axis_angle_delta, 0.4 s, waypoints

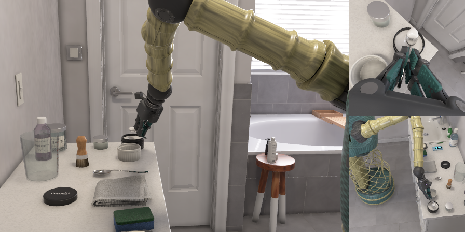R 609 -781 98, 29 -53 -79, -88 -47 0, 6. Camera 642 667 498, -11 -97 -23, -99 11 2

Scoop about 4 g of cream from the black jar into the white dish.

position: 0.4 3.2 0.0; gripper: 0.0
